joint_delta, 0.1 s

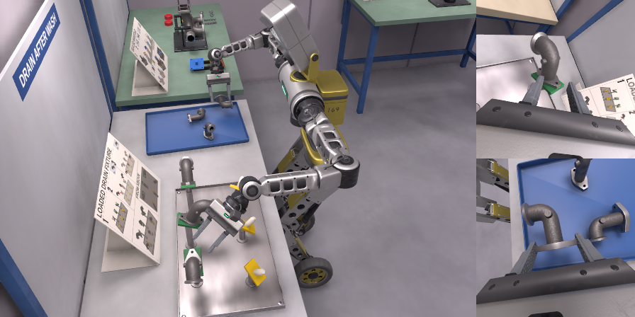R joints 45 87 -51 109 -63 77 -81, 349 -324 85, -3 53 -85, 99 12 3, 74. L joints 57 98 -56 93 -115 43 73, 472 630 203, 71 37 -59, 68 -57 47, 46. Torso joints 348. Base. Camera 435 1419 1176, -7 -76 -64, -99 11 -3

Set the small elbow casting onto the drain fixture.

R550434516510499522551490 L536543510560633515401500 B500500500
